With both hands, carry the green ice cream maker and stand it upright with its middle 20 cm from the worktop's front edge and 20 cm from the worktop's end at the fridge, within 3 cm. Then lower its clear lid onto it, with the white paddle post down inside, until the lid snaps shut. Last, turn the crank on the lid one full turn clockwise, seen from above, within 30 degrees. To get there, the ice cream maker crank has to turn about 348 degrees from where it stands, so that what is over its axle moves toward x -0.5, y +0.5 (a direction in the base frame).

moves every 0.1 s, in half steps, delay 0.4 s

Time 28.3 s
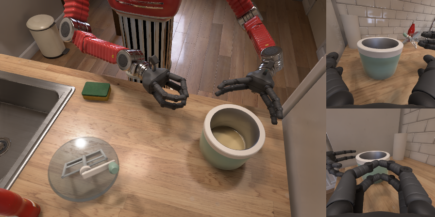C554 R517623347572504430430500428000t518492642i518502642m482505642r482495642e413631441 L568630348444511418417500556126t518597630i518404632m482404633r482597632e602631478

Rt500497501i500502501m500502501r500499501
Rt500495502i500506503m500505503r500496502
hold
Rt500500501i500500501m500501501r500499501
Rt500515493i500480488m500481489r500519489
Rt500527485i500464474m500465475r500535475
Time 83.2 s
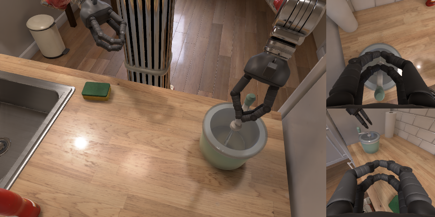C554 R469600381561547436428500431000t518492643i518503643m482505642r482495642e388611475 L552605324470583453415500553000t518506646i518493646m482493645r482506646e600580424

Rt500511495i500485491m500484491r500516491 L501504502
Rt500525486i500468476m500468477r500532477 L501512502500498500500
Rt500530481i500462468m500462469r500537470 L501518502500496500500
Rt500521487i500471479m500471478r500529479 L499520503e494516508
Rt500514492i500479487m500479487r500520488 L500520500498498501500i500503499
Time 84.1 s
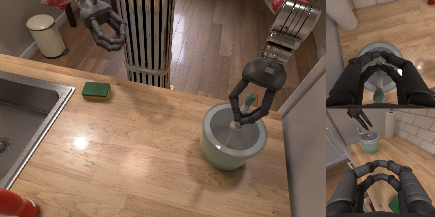C554 R469600381561547436428500431000t518493642i518502642m482505642r482496641e388611475 L552609324471583452414500552000t518506646i518493646m482493645r482506646e599583425

L501534502m500504499r500496499
Rt500511495i500485491m500484492r500515492 L501538502504500499500
Rt500524486i500468477m500467478r500532478 Li500504498m500505499
Rt500529482i500462469m500462470r500538470 L501538502
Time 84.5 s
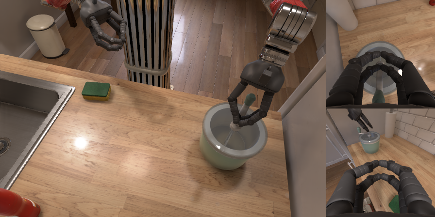C554 R469600381561547436428500431000t518489644i518504644m482508643r482493644e388611475 L552610324471582451414501551000t518506646i518493646m482492645r482506645e599583426

Rt500521487i500471479m500471479r500529479
Rt500514492i500479487m500480487r500521487 Lr500495500
Rt500507496i500488493m500488493r500512493 Li500503499
Rt500501500i500497499m500498499r500503499 Lm500506500
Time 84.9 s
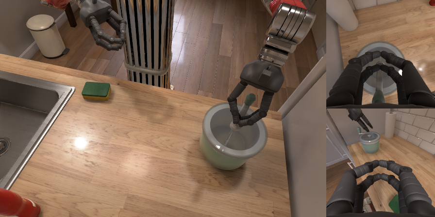C554 R469600381561546436428500431000t518492642i518502642m482504642r482495642e388611475 L552611324471582450414501551000t518506646i518493646m482492645r482507645e599583426

Rt500495502i500505503m500505503r500495503
Rr500496502 L501536502r500495500
Ri500504502 L501530502m500506499r500494499
Rt500508497i500490495m500489495r500511495 L500520500m500506499
Rt500521489i500472481m500471482r500529482 L500498500
R501498497t500530481i500461468m500460469r500539469 L501474502r500495499
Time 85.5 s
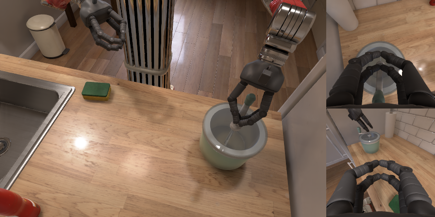C554 R469600381561546436428500431001t518488644i518505645m482508644r482492644e388611475 L552610324471582450414501551000t518506646i518493646m482493645r482507645e599583426

Rt500523486i500469476m500467476r500532476 L502448506502498499500t500503500i500497500m500500499r500501500
Rt500516490i500477484m500476484r500524484 L504432513502492499500t500512501i500489501m500491500r500510500e505480490
Rt500509495i500485491m500484491r500515491 L510448524506484498500t500515501i500485501m500487500r500514500
Rt500502498i500494497m500494496r500506497 L517472532511478496500m500488501
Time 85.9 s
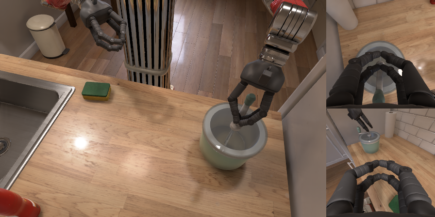C554 R469600381561547436428500431000t518492643i518502643m482505643r482495642e388612475 L552609324472583452414500551000t518506646i518493646m482493646r482506646e600582425

Rt500495502i500504503m500504502r500496502 L524488540513472496500i500493500
Ri500505503m500504502r500496502 L525494544515470495500
Ri500505502r500496502 L525498549517468494500
Rt500508497i500491495m500489495r500510495 L523500545515470495500t500499500m500499500
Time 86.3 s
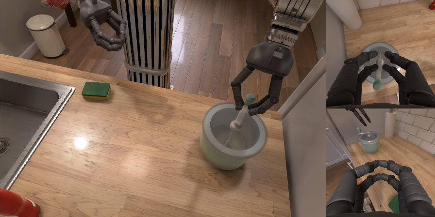C554 R469600381561547436428500431000t518491643i518502643m482505643r482495643e388611475 L554599328478586453409499542023t518520647i518481647m482483646r482517646e601578424

Rt500521489i500472481m500472482r500528482 L521508537513474496500i500501500e505502509
Rt500530481i500461468m500461469r500539469 L515514527509480497500
Rt500523485i500469475m500468476r500533476 L507514515506490498500
Rt500516490i500477484m500476484r500524484 L503512508
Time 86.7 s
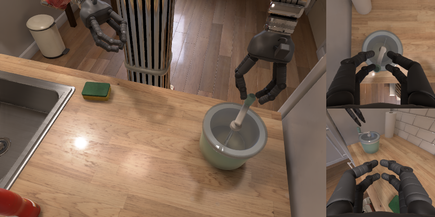C554 R469600381561547436428500431001t518489644i518505645m482507644r482492644e388611475 L560599337490591459402499522027t518522647i518478647m482480647r482520646e605576427

Rt500509495i500485491m500484491r500515492
Rt500502498i500494497m500494497r500506497
Rt500495502i500504502m500504502r500496502
Rt500495502i500505503m500504502r500496502
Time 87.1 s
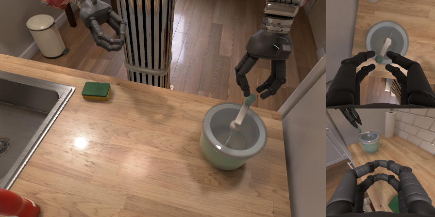C554 R469600381561547436428500431000t518493642i518502643m482505642r482495642e388611475 L562602341495593463401500513025t518521647i518479647m482480647r482520646e605577428

Rr500496502
Rt500507497i500491495m500490495r500510495
Rt500521489i500472481m500472482r500528483
Rt500530481i500461467m500461469r500539469
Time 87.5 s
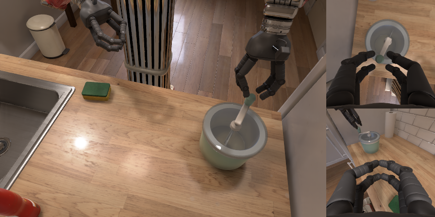C554 R469600381561547436428500431000t518488644i518505644m482508644r482492644e388611475 L562603341495593463401500513025t518521647i518479647m482480647r482520646e605577428

Rt500525484i500467474m500466474r500534474
Rt500518489i500475482m500474482r500526482
Rt500511494i500483490m500482490r500518490
Rt500504498i500492496m500491496r500509496
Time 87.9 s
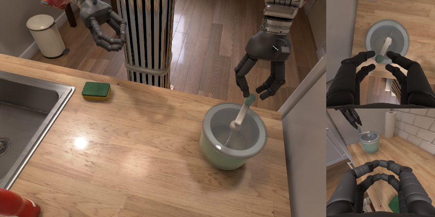C554 R469600381561547436428500431000t518493642i518502642m482505642r482496642e388611475 L562603341495593463401500513025t518521647i518479647m482480647r482520646e605577428

Rt500497501i500502502m500501501r500499501
Rt500495502i500506503m500504502r500495502
hold
Rt500503499i500497498m500497498r500503498
Rt500517491i500477485m500478486r500522486
Rt500528483i500462471m500464472r500537472
Rt500525484i500466473m500466474r500534474
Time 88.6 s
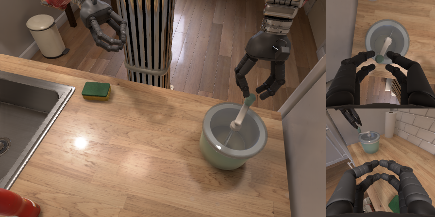C554 R469600381561547436428500431003t518488644i518507645m482508644r482492644e388611475 L562603341495593463401500513025t518521647i518479647m482480647r482520646e605577428

Rt500518490i500475483m500475484r500525484
Rt500511494i500483490m500483491r500517491
Rt500504498i500492497m500492497r500508497
Rt500497501i500502502m500501502r500498502
Rt500495502i500506503m500505503r500495503
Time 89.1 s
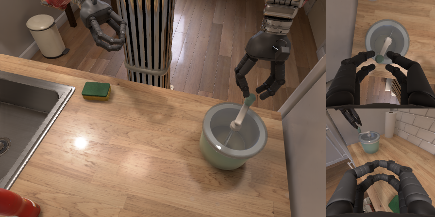C554 R469600381561547436428500431000t518492643i518502642m482506642r482495642e388611475 L562603341495593463401500513025t518521647i518479647m482480647r482520646e605577428

Rt500496501m500504502r500496502
Rt500503499i500497498m500497498r500503498
Rt500518492i500477486m500477486r500523486
Rt500529483i500463471m500463472r500537472
Rt500526483i500465472m500465472r500535472
Rt500519488i500473480m500473481r500527481
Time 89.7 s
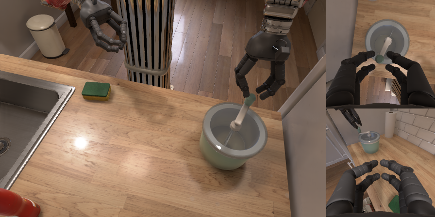C554 R469600381561547436428500431003t518488644i518507645m482509644r482491644e388611475 L562603341495593463401500513025t518521647i518479647m482480647r482520646e605577428

Rt500512493i500481488m500481489r500518489
Rt500505497i500490495m500490495r500509495
Rt500498500i500499500m500499500r500500501
Rt500495502i500505503m500505503r500495503
Rt500495501
Rt500497501
Rt500513494i500483490m500482490r500518490 L501502502
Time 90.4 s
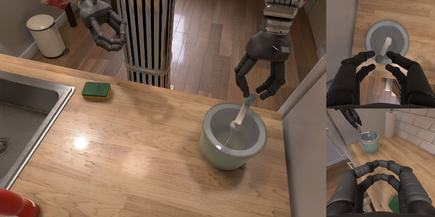C554 R469600381561547436428500431000t518491643i518503643m482506642r482494642e388611475 L562603341495593463401500513025t518521647i518479647m482480647r482520646e605577428

Rt500526486i500467475m500466476r500534476 L502510499500498500500
Rt500529482i500463469m500462470r500538470 L502520499
Rt500520488i500472480m500472480r500528480 L502528499
Rt500513493i500480488m500480488r500520488 L501528502
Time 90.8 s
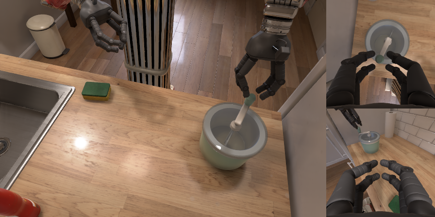C554 R469600381561547436428500431000t518489643i518504644m482507644r482493643e388611475 L562603341495593463401500513025t518521647i518479647m482480647r482520646e605578428

Rt500506496i500489494m500489494r500511494 L501522502
Rt500499500i500498500m500498500r500502500 L501512502
Rt500495502i500505503m500505503r500495503
Rm500504502
